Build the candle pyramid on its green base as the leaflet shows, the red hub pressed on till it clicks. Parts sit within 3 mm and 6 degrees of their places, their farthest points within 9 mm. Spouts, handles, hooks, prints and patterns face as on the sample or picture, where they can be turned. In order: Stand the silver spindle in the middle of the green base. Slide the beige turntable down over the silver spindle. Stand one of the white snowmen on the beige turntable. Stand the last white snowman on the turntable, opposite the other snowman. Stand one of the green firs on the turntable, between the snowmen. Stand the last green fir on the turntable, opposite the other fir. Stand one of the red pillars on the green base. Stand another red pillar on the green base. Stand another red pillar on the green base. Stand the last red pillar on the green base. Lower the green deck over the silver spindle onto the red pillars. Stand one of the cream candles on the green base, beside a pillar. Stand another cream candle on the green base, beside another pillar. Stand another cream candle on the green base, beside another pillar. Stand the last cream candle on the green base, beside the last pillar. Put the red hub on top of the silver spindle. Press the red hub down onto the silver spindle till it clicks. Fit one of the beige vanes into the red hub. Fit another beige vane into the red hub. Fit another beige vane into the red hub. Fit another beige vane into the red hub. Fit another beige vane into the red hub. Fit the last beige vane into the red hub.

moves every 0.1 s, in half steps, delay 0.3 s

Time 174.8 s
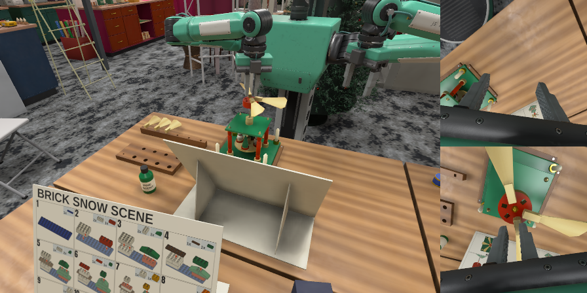C535 R525580444497600500600503501017e461541507 L605573429499600500535500406070e695541431

R410540549502604499511
R412548548501606497500
R413552547501606497500e451522582
R415556546501604497500e456520583
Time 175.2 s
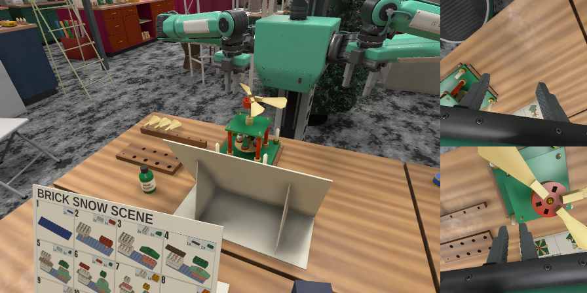C535 R507582453499600502579502439017e451539520 L605573429500600499535500406070e695541431

R415558546501604497500
R414560544499604498500
R416562543499604498500
R416564543499606498500
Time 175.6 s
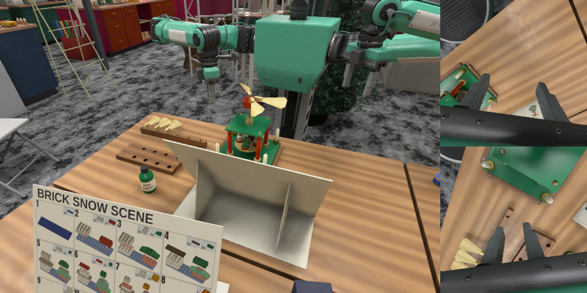C535 R489594462503600502515502401028e440544538 L605573429499600500535500406070e695541431

R416564543497604499500e480530580
R416564543497604499500e485526576
R416562543497604499500e491522570
R416564543498604501500
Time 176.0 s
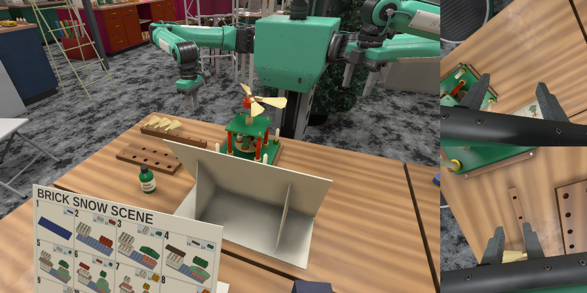C535 R471608471505600499441502419028e433552556 L605573429500600500535500406070e695541431

R416562540498602501500
R424558537498594501500
R435552535499582503500
R451538527499562503500
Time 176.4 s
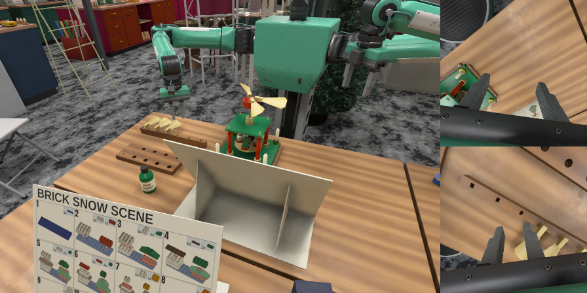C535 R450623481502600494400501492028e431558575 L604573429500600499535500406070e695541431

R469524518499542503500
R485512510498520501500
R495502503498506501500
R501498502
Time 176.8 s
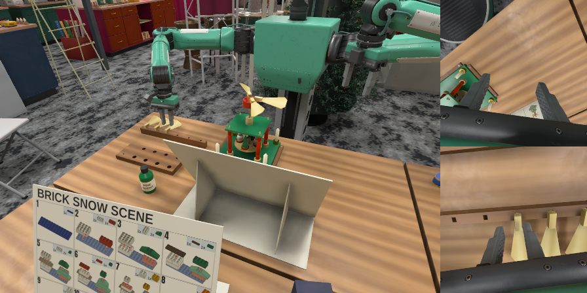C535 R439632486498600494408500538028e431562581 L604573429500600499535500406070e695541431

Re500492493
hold
hold
hold
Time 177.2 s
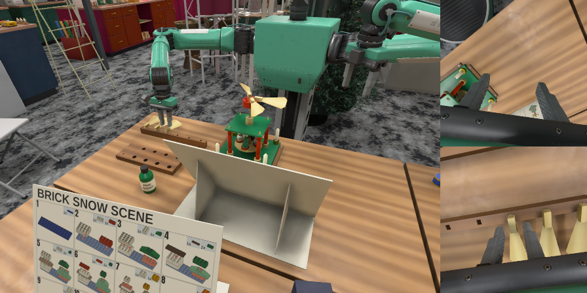C535 R439633487497600493409500541028e431562582 L604573429500600499535500406070e695541431

hold
R502498499
R503498498
hold
hold
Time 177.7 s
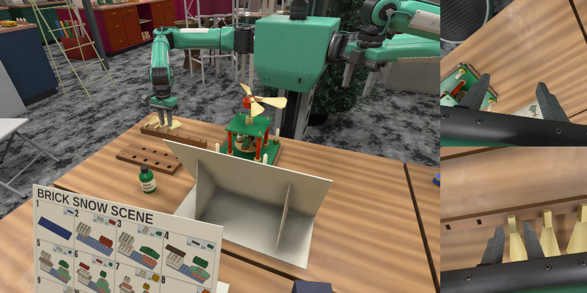C535 R439633487497600493409500541028e431561581 L604573429500600499535500406070e695541431

hold
R502510503502502499500
R502522503
R501528502
R501524502
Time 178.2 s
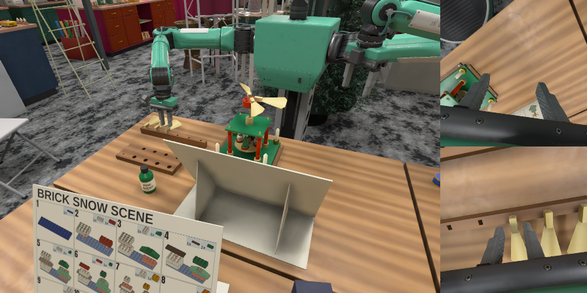C535 R439633486497600493409500541028e431562581 L604573429500600499535500406070e695541431

R501516502
R501508502
R501502502
R501500502500500500472
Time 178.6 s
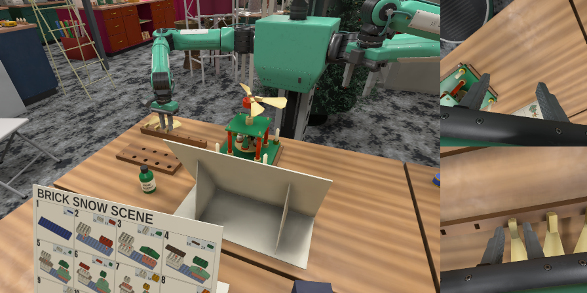C535 R439638486498600494409500542028e431563580 L604573429500600499535500406070e695541431

hold
hold
hold
R501494502
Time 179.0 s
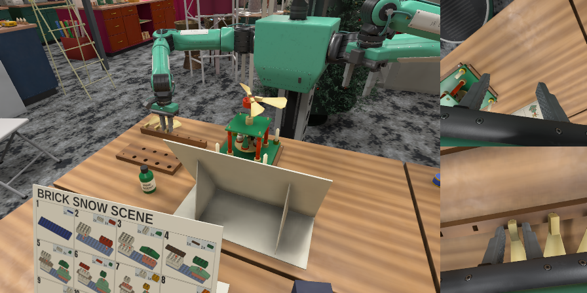C535 R439639486498600494409500542012e431564580 L604573429500600499535500406070e695541431

R501474502
R505448504500498500500
R522426497500488500500
R543416486500476500500
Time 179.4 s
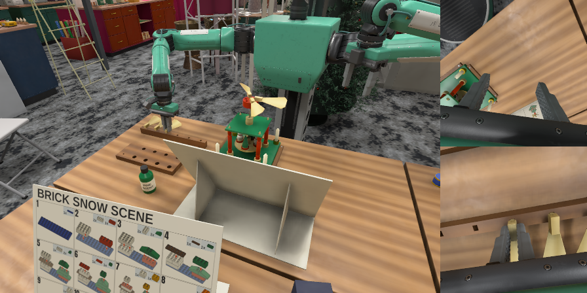C535 R439639486498600494409500542011e431563580 L604573429500600499535500406070e695541431

R570418471501460502500e500470460
R590426463503446501500e501468442
R603434457502440499500e504470428
R605438456503438498500e506472422
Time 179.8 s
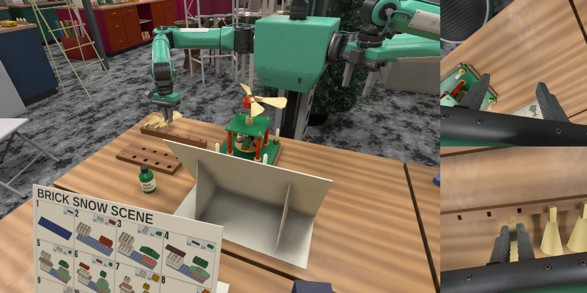C535 R444626485498600494406500533011e431560580 L604573429500600499535500406070e695541431

R605438456502438499500e512468416
R605436456502440499500
R604434458503442501500
R601432458503444501500
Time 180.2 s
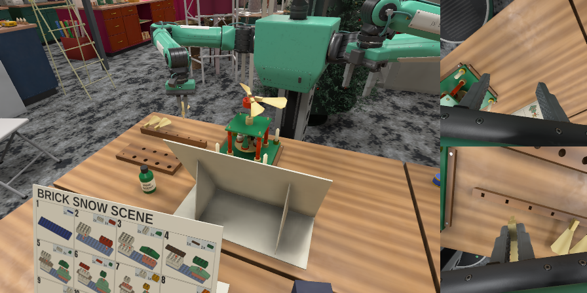C535 R464611476500600495400500492011e432553566 L605573429500600499535500406070e695541431

R600432459501446502500
R598430460500446500500e542460411
R598432460500446500500e549458411
R597434463501448502500e553462413
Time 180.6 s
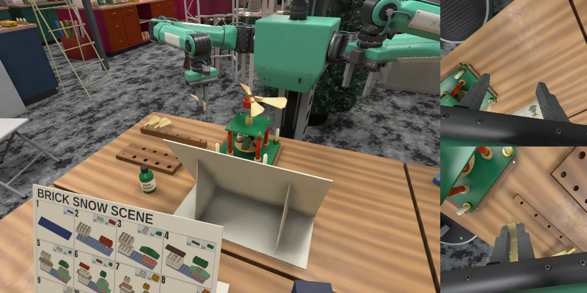C535 R486597467501600498413500450011e436546547 L605573429500600499535500406070e695541431

R590446465501454502500e553472420
R576458470500460500500e548478435
R555478478500472500500
R537494488500484500500
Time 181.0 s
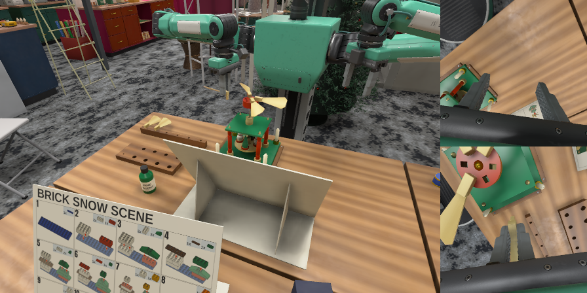C535 R507583458501600499439500421011e446537529 L605573429500600499535500406070e695541431

R518500495500492500500
hold
R499500503499500498500
hold
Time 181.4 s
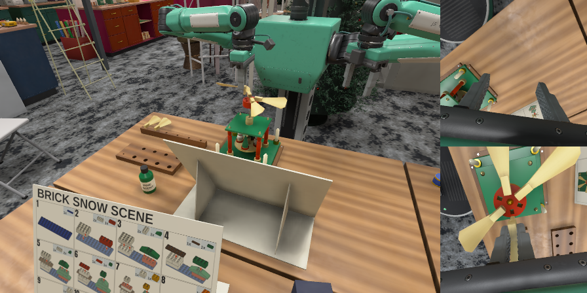C535 R520578453500600500459500409011e455534518 L605573429500600499535500406070e695541431

R498500504
R498508504504502499500
R498520504509502499500
R497522502
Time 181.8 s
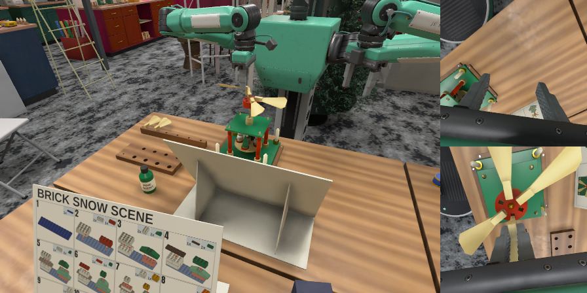C535 R521578452501600500459500409011e454534518 L605573429500600499535500406070e695541431

R497516502
R498512504
R499512503
R499512503
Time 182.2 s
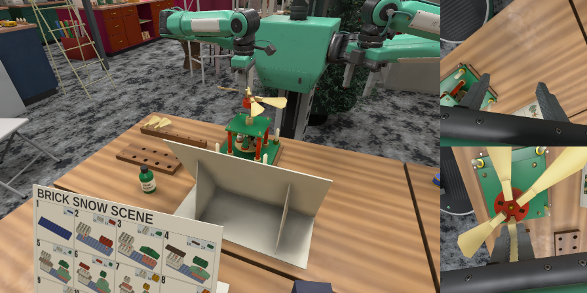C535 R520582452502600504458504409011e454536517 L605573429500600500535500406070e695541431

hold
hold
hold
R499518503
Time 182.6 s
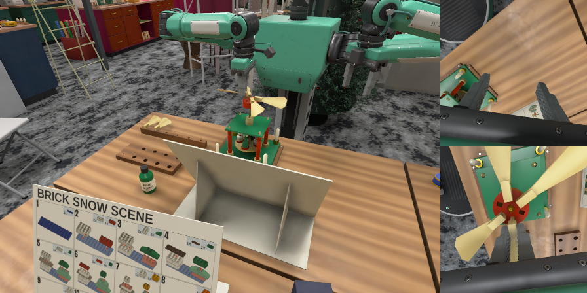C535 R520583452502600503458504409011e454537517 L605573429499600499535500406070e695541431

R499528506
R499534506
R498534504
R499526503
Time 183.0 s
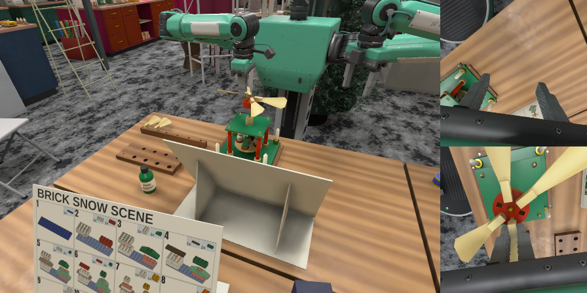C535 R520585453502600503458504409011e454538517 L605573429499600499535500406070e695541431

hold
R501524502
hold
R499522503
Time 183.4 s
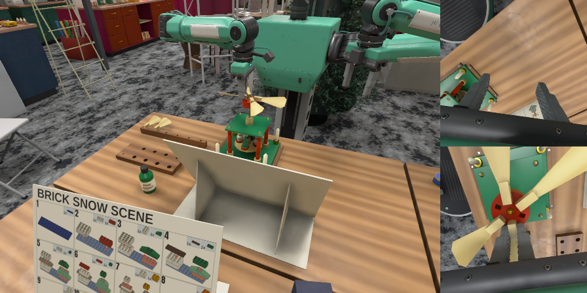C535 R520586453502600503458504409011e454539517 L605573429499600499535500406070e695541431

R499514503
R499504503500498500500
R501502502
R501502502500498500510
R501502502500500500506
R501502504
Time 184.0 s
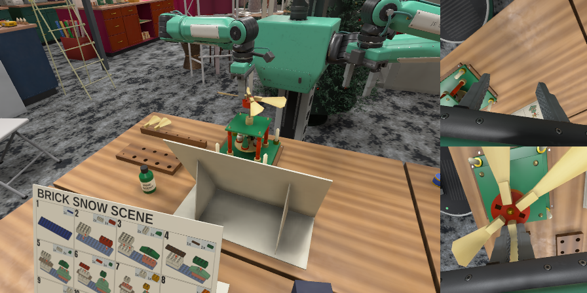C535 R520586453502600504459504409011e454539517 L605573429500600500535500406070e695541431

hold
R499498503
R499482503
R496462501
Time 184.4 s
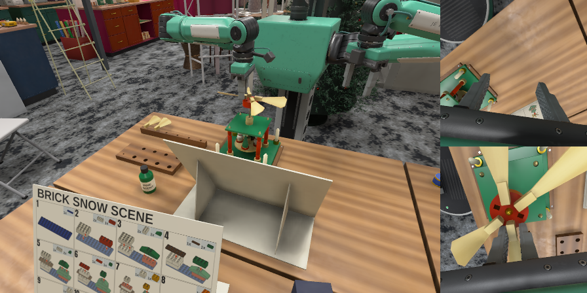C535 R520586453502600504459504409017e454539517 L605573429499600499535500406070e695541431

R475452495498510501500
R448456486498520501500
R410472472499534498500e480490532
R381490468496546498500
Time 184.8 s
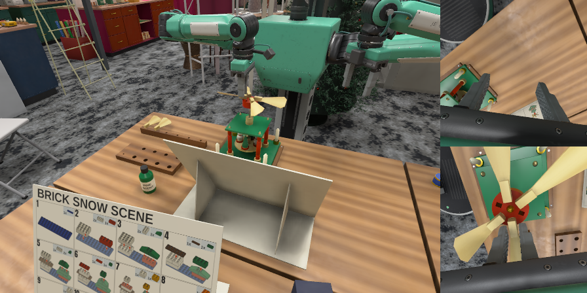C535 R520583453502600504459504409017e454537517 L605573429500600500535500406070e695541431

R369516482497552499500
R372538505497554499511
R380554528497556499500
R386562545496554501500
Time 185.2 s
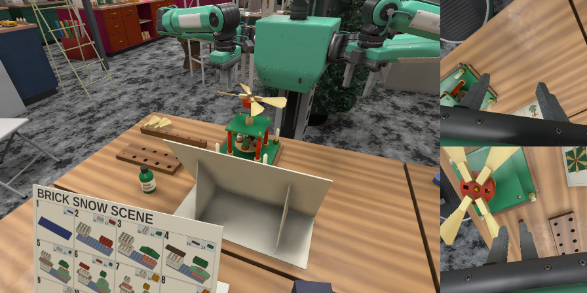C535 R499577446503600502435503424017e448536526 L605573429500600500535500406070e695541431

R395570559497552502500
R404574565497550502500e462536589
R410578571498548501500e467536593
R412578574497548499500e473538591
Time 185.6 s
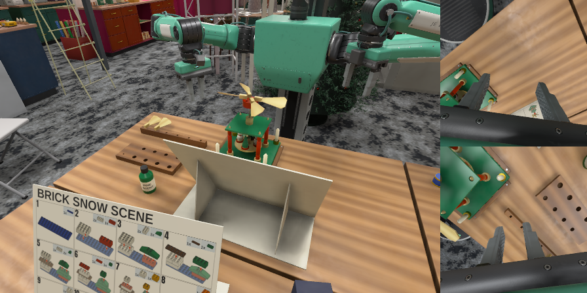C535 R474589453504600498411503455028e438544543 L605573429499600500535500406070e695541431

R413578576498546501500e480538590
R414578577498546501500e486536588
R414578577498546501500
R416578576499546503500
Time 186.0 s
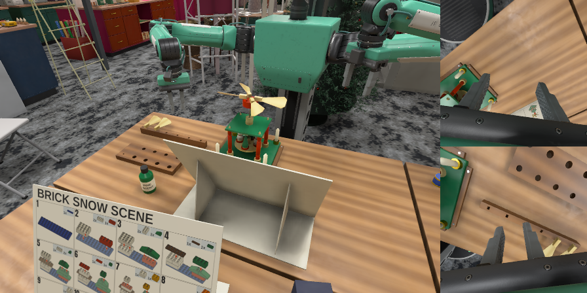C535 R454606467503600496401502490028e432552563 L605573429499600499535500406070e695541431

R423572572499542503500
R433564562499536503500
R450546547498528501500
R466530532498518501500
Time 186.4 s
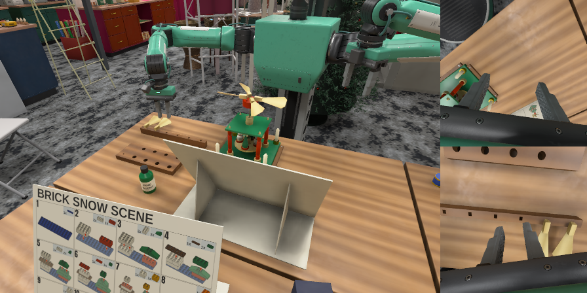C535 R436623483500600495403501524028e431559581 L604573429500600499535500406070e695541431

R484514515499508503500
hold
R503498501500500500500
hold
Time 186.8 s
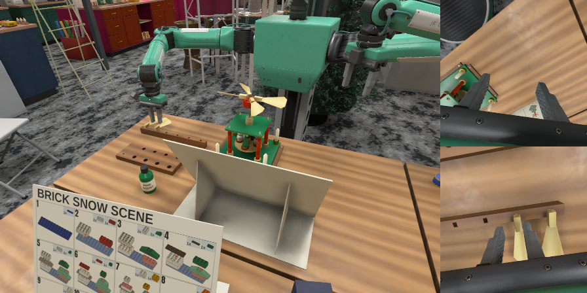C535 R426632492498600494408501540028e431562587 L604573429500600499535500406070e695541431

hold
R500510500
R500522500499500503500
R501528502
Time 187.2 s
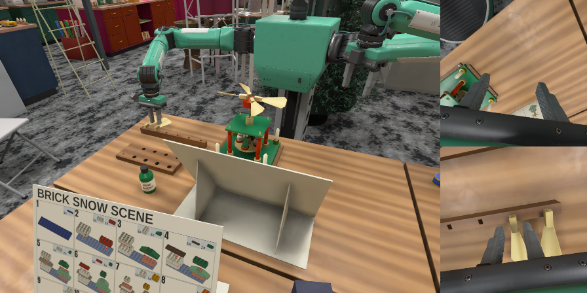C535 R426633492498600494409500541028e431562588 L604573429500600499535500406070e695541431

R501526502
R501518502
R501508502e497496492
hold
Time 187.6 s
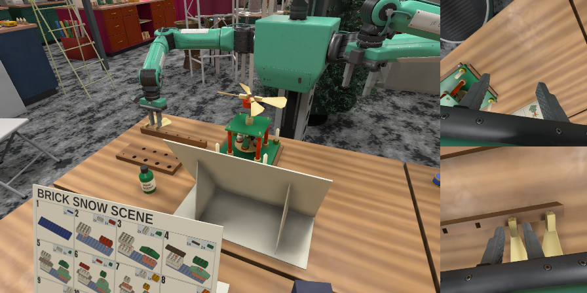C535 R426637492497600494409499541028e431563587 L604573429500600499535500406070e695541431

R501498502500500500472
hold
hold
hold
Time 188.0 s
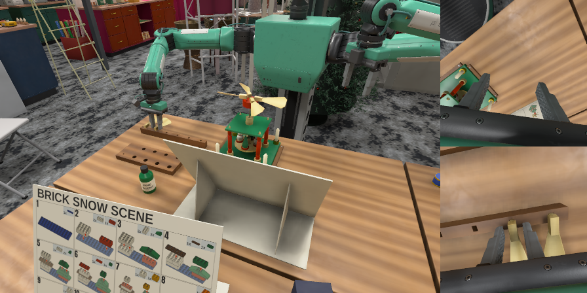C535 R426639492497600494409499541028e431563586 L604573429500600499535500406070e695541431

R500494500
R501474502
R504446502
R522418497498504501500
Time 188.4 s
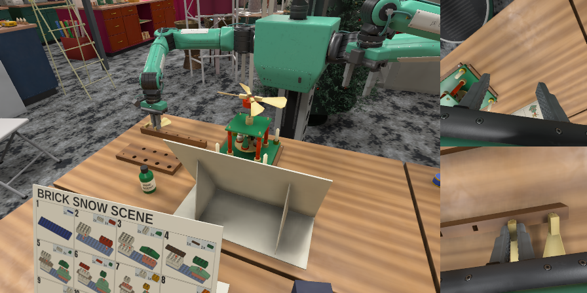C535 R426639492497600494409500541011e431563586 L604573429500600499535500406070e695541431

R546402489500506500500
R568398480502506499500
R585400469502508499500e498462461
R594406465502510499500
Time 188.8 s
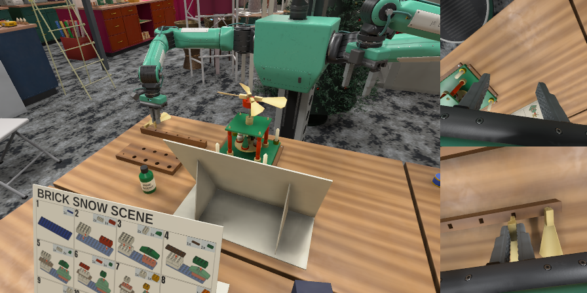C535 R429627492497600493410500543011e432560588 L604573429500600499535500406070e695541431

R599410465502510499500
R601412465502510499500
R603416464502512499500
R606420462501514497500e513452420
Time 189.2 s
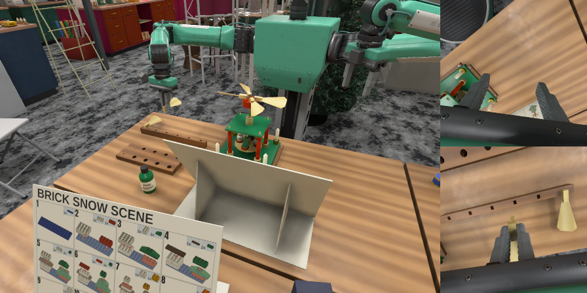C535 R447607485497600495412500548011e431552578 L604573429500600499535500406070e695541431

R608422461501516497500e519444416
R608426461501518497500e525444414
R609428462501520497500
R611432461502522496500
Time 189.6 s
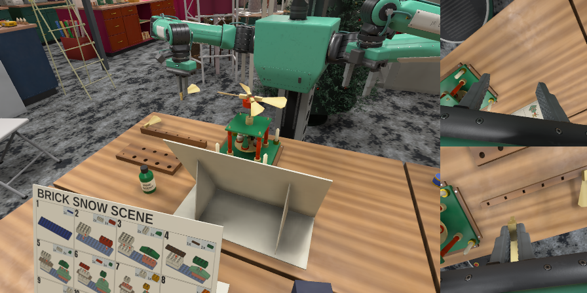C535 R469589477497600496417500556011e434542562 L604573429500600499535500406070e695541431

R615438461503522498500
R620452458501522497500e555450405
R623470458501522497500e562454407
R623496458501520497500e563468406
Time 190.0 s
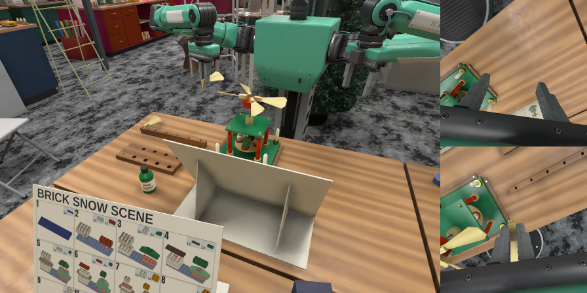C535 R492574469498600498427500568011e442530543 L605573429500600499535500406070e695541431

R617520460501516497500e563484409
R595534467501512497500
R570538476
R541530485499504498500
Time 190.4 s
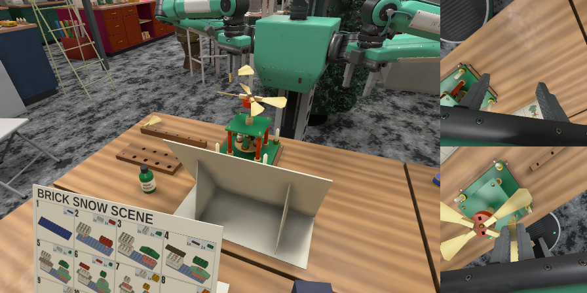C535 R518570459499600500438500578011e456522523 L605573429500600499535500406070e695541431

R520518494
R507508500
hold
hold
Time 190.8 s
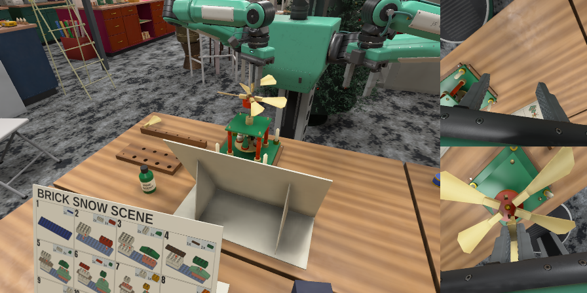C535 R532577454500600500442500582011e462524515 L605573429500600500535500406070e695541431

hold
hold
hold
R498498504
hold
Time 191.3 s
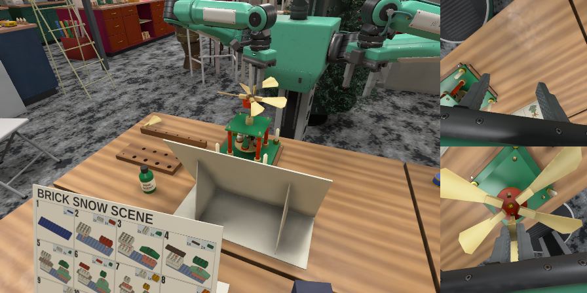C535 R532578454500600500442500581011e462524514 L605573429500600499535500406070e695541431

R498498504
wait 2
R502508503498498497500
R503518505495498496500
R501520504
R499516503499500498500
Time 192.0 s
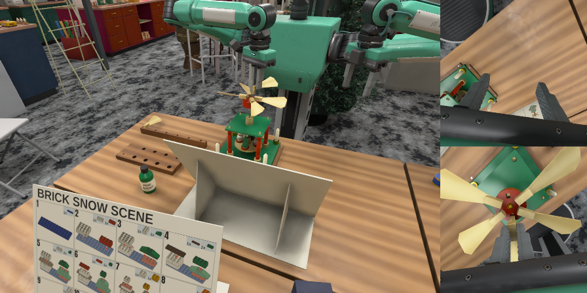C535 R532578454500600500442500581011e462524515 L605573429500600500535500406070e695541431

R501514502
R499512503
R498510504
hold
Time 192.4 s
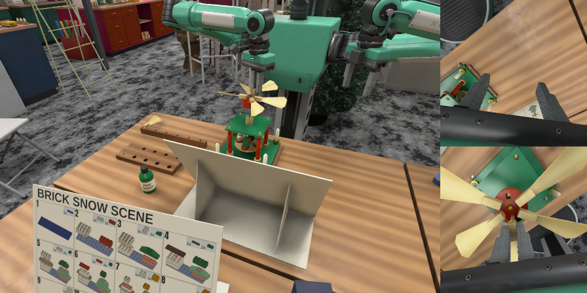C535 R532582454502600498441503581011e460526515 L605573429500600499535500406070e695541431

R498506501500500500500
hold
R499506503
hold
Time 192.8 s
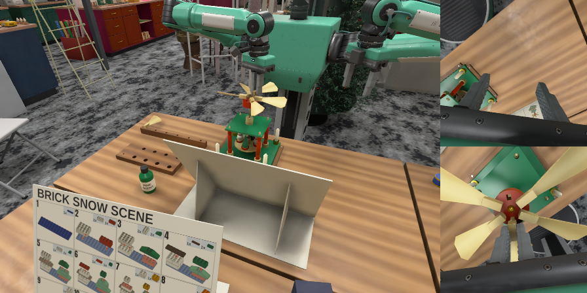C535 R533583454502600497441504581011e460527515 L605573429499600499535500406070e695541431

R498512504
R497522502
R497530502
R497534502
R498530504
R498522504
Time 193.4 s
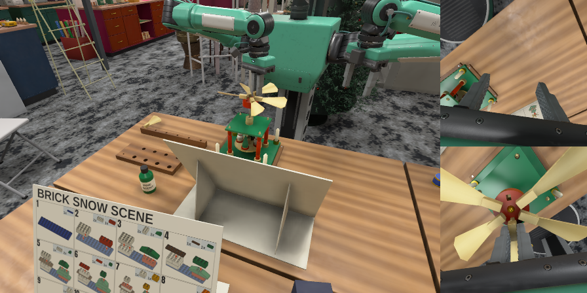C535 R533585454502600497441504581011e459528515 L605573429499600499535500406070e695541431

hold
hold
hold
R497512502
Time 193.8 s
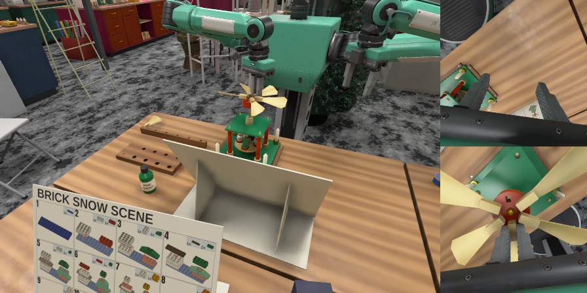C535 R533586454502600496441504581011e459529514 L605573429499600499535500406070e695541431

R498502504502498499500
R498500504
R499500506501498502510
R499500506501500502506
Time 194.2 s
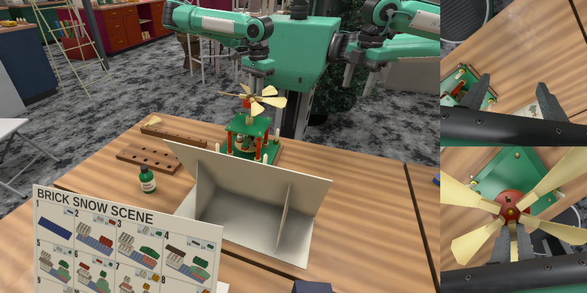C535 R533586454502600497441504581011e459529515 L605573429500600499535500406070e695541431

hold
hold
R499496503
R499480503
